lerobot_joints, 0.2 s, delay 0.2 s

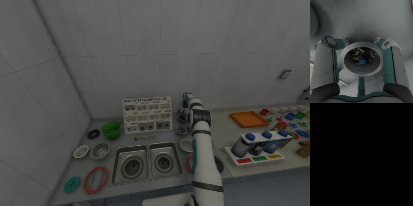R joints 16 61 49 0 70 -16, 755 -204 871, 0 0 -100, 100 -2 0, 89, tips 0 -53 147, 44 -14 147, 31 42 147, -31 42 147, -46 -15 147. Torso joints 623. Base. Camera 31 174 1587, 81 -10 -57, -13 -99 0
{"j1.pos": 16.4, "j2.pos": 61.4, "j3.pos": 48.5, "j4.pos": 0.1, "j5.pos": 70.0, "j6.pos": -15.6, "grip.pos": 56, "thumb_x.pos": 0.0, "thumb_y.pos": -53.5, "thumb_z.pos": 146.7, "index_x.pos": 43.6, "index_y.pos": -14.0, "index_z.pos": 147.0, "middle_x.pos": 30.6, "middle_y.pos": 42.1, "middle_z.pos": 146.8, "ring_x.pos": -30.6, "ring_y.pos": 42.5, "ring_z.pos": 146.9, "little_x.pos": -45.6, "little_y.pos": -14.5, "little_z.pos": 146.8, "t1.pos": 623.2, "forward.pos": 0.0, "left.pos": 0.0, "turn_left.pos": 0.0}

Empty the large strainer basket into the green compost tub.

{"j1.pos": 16.4, "j2.pos": 61.2, "j3.pos": 48.5, "j4.pos": 0.1, "j5.pos": 70.2, "j6.pos": -15.6, "grip.pos": 43, "thumb_x.pos": 0.0, "thumb_y.pos": -45.5, "thumb_z.pos": 145.7, "index_x.pos": 35.2, "index_y.pos": -11.0, "index_z.pos": 144.2, "middle_x.pos": 24.6, "middle_y.pos": 33.1, "middle_z.pos": 144.8, "ring_x.pos": -24.6, "ring_y.pos": 33.5, "ring_z.pos": 144.9, "little_x.pos": -34.7, "little_y.pos": -11.4, "little_z.pos": 144.1, "t1.pos": 623.3, "forward.pos": -0.1, "left.pos": -0.1, "turn_left.pos": 0.0}
